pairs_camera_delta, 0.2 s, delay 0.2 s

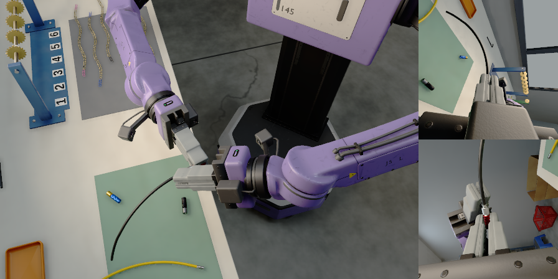R -19 38 700, 51 72 -46, 0 54 84, 9. L -45 67 672, -92 5 39, -26 -83 -50, 4. Camera 1571, 0 -54 -84

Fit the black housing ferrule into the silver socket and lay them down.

R: position x=-2 y=-4 z=+3 rotation rx=-0.1 ry=+0.0 rz=+0.0 grip=+14 | L: position x=+0 y=+0 z=+1 rotation rx=+0.0 ry=+0.1 rz=+0.1 grip=-4
